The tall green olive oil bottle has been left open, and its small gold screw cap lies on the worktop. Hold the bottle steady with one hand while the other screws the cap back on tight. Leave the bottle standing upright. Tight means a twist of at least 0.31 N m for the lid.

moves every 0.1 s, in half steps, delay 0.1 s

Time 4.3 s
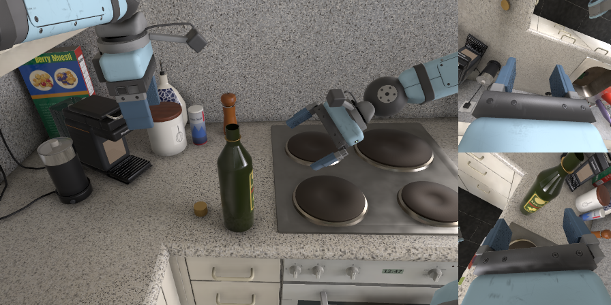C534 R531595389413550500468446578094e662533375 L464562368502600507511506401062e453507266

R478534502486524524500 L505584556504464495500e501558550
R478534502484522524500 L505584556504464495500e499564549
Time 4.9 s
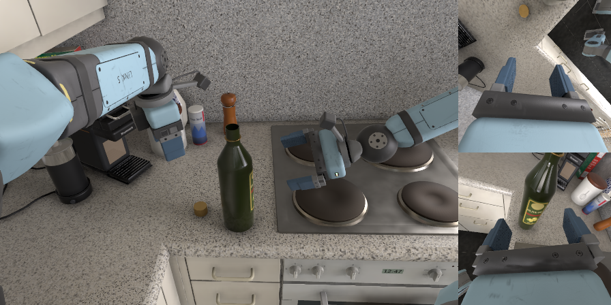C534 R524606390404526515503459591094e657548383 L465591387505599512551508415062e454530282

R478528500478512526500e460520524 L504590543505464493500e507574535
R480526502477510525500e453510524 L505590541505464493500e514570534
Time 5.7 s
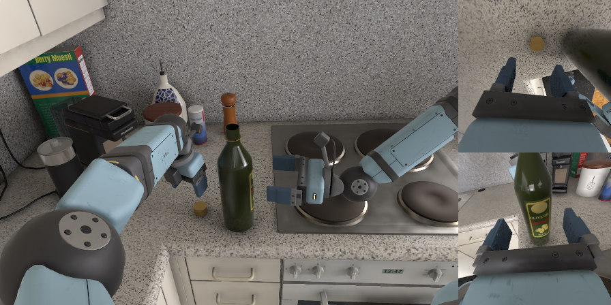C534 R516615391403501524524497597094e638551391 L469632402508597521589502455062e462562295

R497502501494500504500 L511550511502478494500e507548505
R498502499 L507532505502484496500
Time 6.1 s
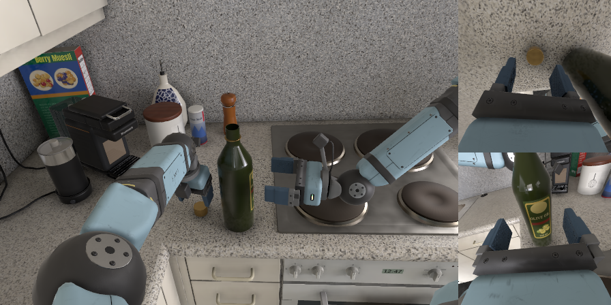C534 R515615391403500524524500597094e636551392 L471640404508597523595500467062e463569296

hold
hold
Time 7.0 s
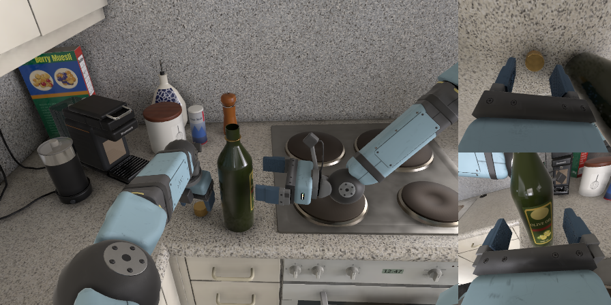C534 R507615393403500524524500597094e622546393 L471646405508597523594500467062e468577298

R440500514e418480500 L502528505
R452500512e436482497 L500516504500500500460e513528499
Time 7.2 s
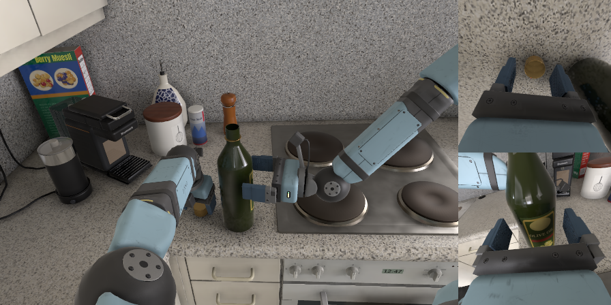C534 R500615394403500524524500597094e613544393 L472650406508597523594500467062e470580299

R468500508e456488497 L499508502500500500460
R481498505e473494497 L500504500499500502460
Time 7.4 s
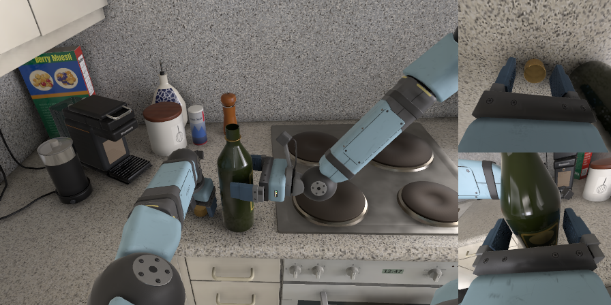C534 R495615396403500524524500597094e608543393 L472652406509597523594499467062e471583299

hold
L502500501500500500500
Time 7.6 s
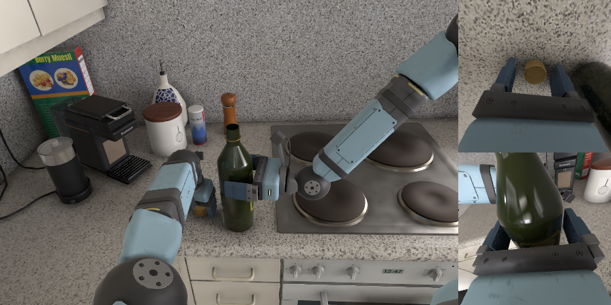C534 R493615396403500524524500597094e607542393 L472652406508597523594500467062e471583299

R500500500
R500500500500502500460
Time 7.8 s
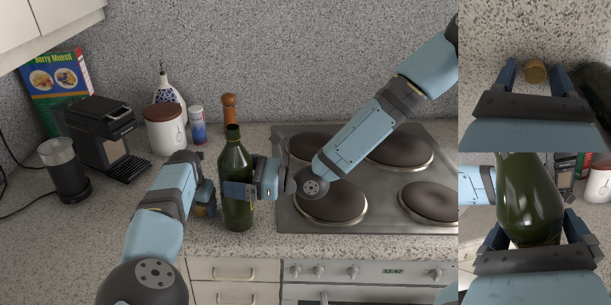C534 R494615396403500524524500597094e607542393 L472652407508597523594500467054e472583299

R500502500500500500460 L500500500500500500460
R497500501500500500460 L500500500500500500490
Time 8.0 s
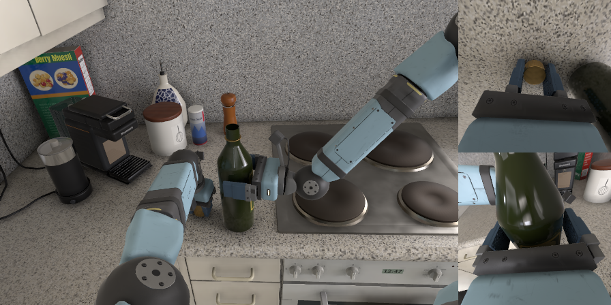C534 R493615396403500525525500597078e607542393 L472652407508597523594500467035e472583299

R500502500500500500490 L500500500500500500490
R498502499500500500490 L500500500500500500490
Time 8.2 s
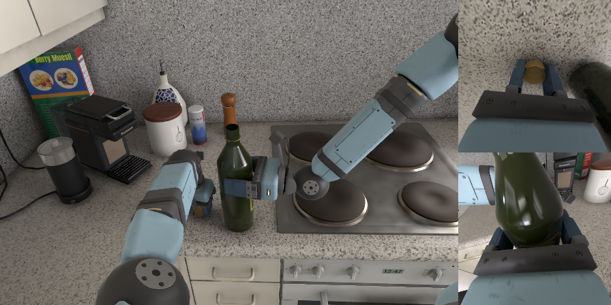C534 R493615396403500525525500597077e607542393 L472652407508597523594500467035e472583299

R498502499500500500490
hold
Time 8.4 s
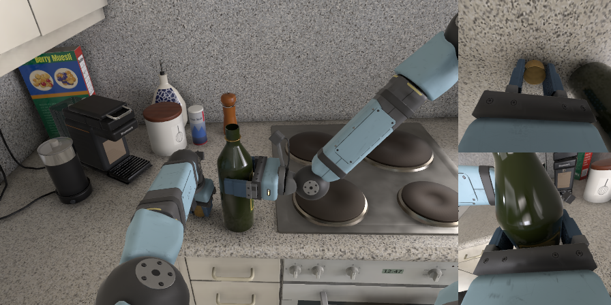C534 R493615396403500525525500597077e607542393 L472652406508597523594500467035e471583299

hold
hold
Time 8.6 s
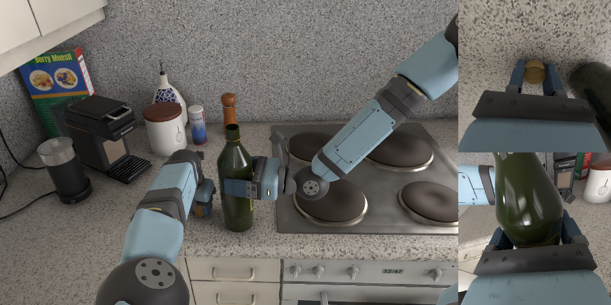C534 R493615396403500525525500597077e607542393 L472652406508597523594500467035e471583299

hold
L500492500
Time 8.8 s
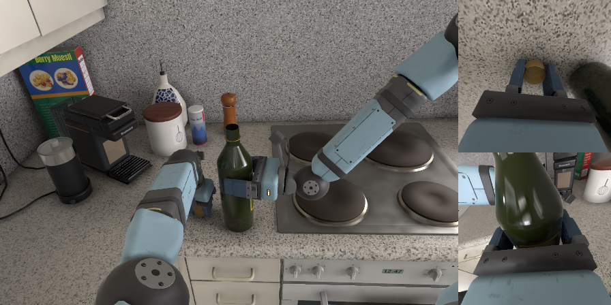C534 R493615396403500525525500597077e607542393 L472652406508597523594500467035e471583299

L500480500
L497462501500502500500
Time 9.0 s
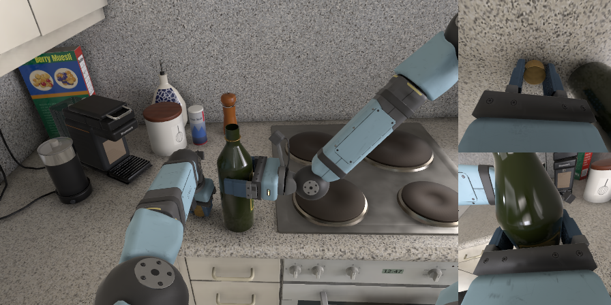C534 R493615396403500525525500597077e607542393 L472650406508597523594500467035e470581299

L497444501501504498500
L497424501501506498500
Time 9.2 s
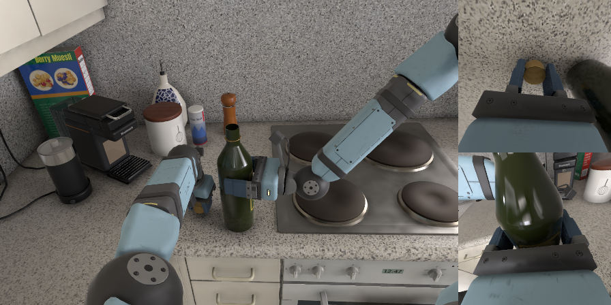C534 R493615396403500525525500597077e607542393 L472645407508597523594500466035e468577298

L500410500503510499500
L502402501503510497500
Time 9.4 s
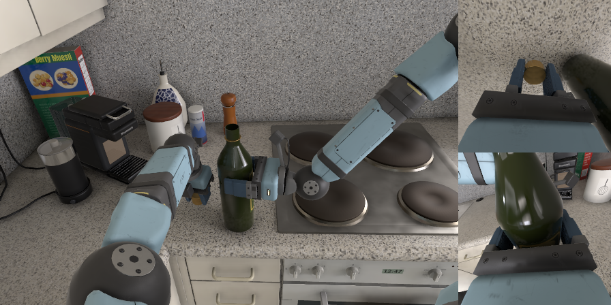C534 R493615396403500525525500597077e607542393 L472636407509597523593500464035e465570297

L503400499502510496500
L503402499503510497500
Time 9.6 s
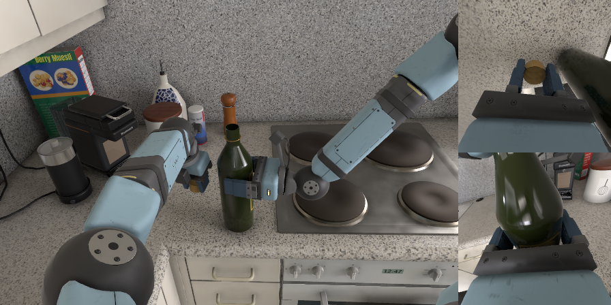C534 R493615396403500525525500597077e607542393 L472625407511596524592499460035e463564296

L504402500503510497500
L508402497503510497500
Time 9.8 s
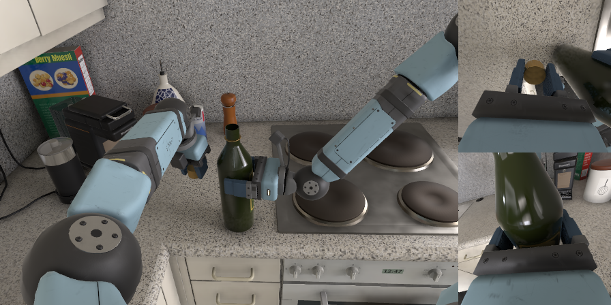C534 R493615396403500525525500597077e607542393 L472614406513596525590499456035e462558295

L509402495503512497500
L513402495503512497500
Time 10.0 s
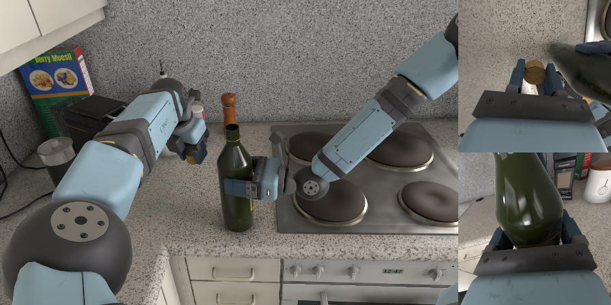C534 R493615396403500525525500597077e607542393 L473603406515595526588499453035e462552294

L518406492503512497500
L530410486503512497500
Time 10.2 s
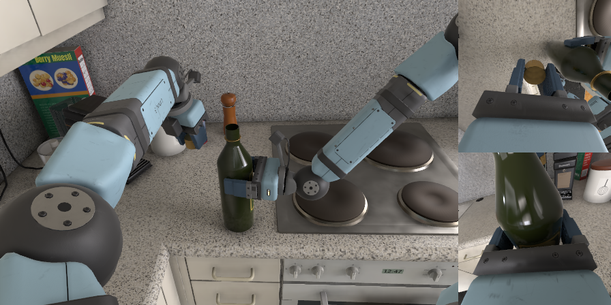C534 R493615396403500525525500597077e607542393 L475592405517595526586499449035e462547293

L540414482505512498500
L554434475505514498500
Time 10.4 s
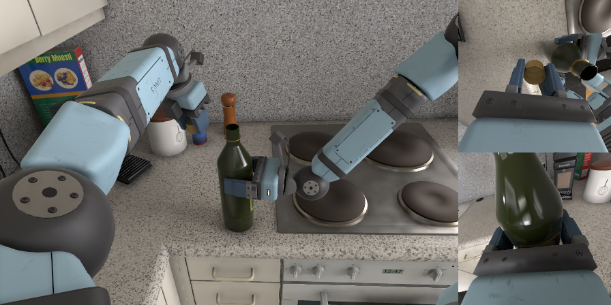C534 R493615396403500525525500597077e607542393 L479582403519594527583499445035e461541291

L566458467503514497500
L563490468503510497500e485464479
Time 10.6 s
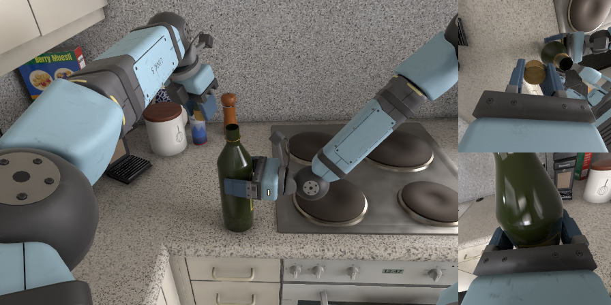C534 R493615396403500525525500597077e607542393 L486575400521594528580500440035e459536288

L552512474503506499500e487478484
L535518484501504498500e492492492
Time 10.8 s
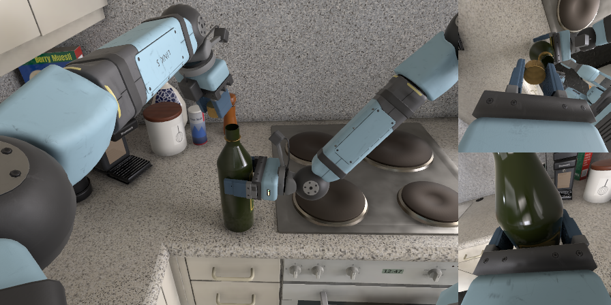C534 R493615396403500525525500597077e607543393 L493575397522593529578500438035e458534286

L519514491e496498498
L508508497
